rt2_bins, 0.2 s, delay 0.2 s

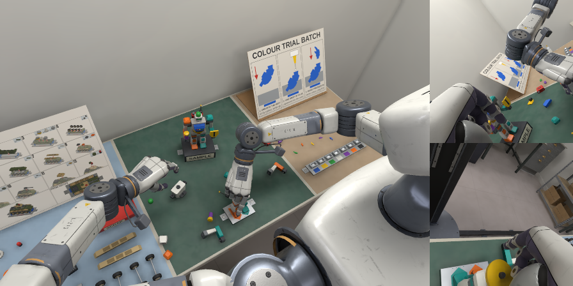R 365 5 99, 1 2 -100, -77 64 0, 70, tips 16 -11 123, 15 105 124, 6 43 74, -10 41 62, -22 40 56. L 462 204 233, 17 -47 -86, -30 81 -50, 22, tips 15 -21 124, 15 -73 126, 6 -44 74, -10 -40 66, -21 -39 59. Base. Camera 40 340 960, 51 -34 -79, -50 -87 5

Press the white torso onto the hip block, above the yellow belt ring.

0 128 127 139 128 128 128 67 128 128 128 128 128 128 128 128 128 128 128 129 128 128 128 131 125 122 140 118 107 167 128 129 128 128 127 128 128 128 128 128 128 128 128 128 128 128 128 128
